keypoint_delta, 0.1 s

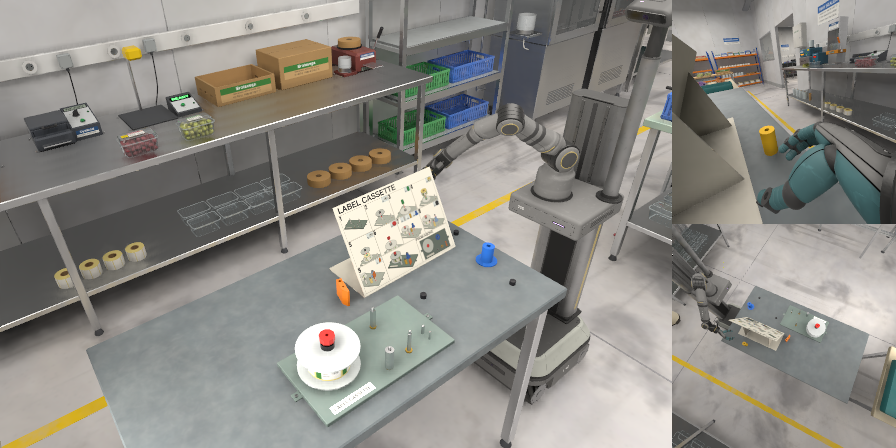R 246 974 1614, -15 62 -77, -98 1 20, 51, tips 12 8 105, 18 71 105, 3 71 105. Base. Camera 1062, -2 55 83, 100 4 0

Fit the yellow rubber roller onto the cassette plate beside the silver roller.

R441500483483505501478503518i500500500m500500500 B500500500
